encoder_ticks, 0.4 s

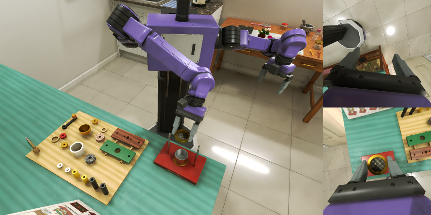R joints 125 1 54 89 -58 -83 -47, 551 -10 1008, 43 -26 -86, -49 -87 1, 57. L joints 134 113 71 137 -15 -159 37, 290 410 1051, 0 0 -100, 87 50 0, 94. Torso joints 759. Base. Camera 978 -98 1553, -72 1 -69, 0 100 2
3468,2064,2667,3066,1389,1107,1512,57,3572,3334,2855,3607,1874,244,2474,94,759,0,0,2048

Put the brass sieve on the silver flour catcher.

3349,2002,2600,3032,1259,1212,1558,47,3571,3335,2856,3606,1875,243,2473,94,759,0,0,2048
